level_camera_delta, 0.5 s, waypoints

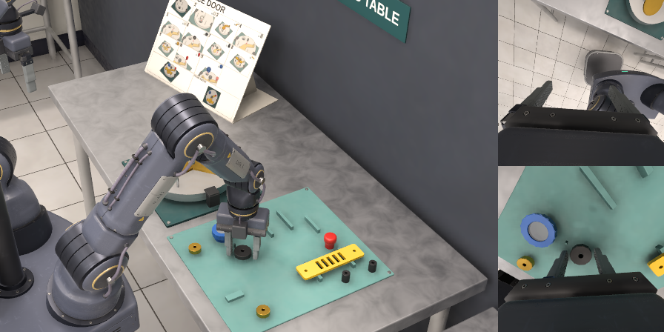R -5 1157 1218, -1 100 0, 98 1 -20, 51. L -537 863 1495, 0 100 0, 70 0 -72, 110. Base. Camera 1172, 0 60 80, 100 -1 0

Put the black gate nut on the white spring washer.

R500495500500500499481 L500500500 B500500500
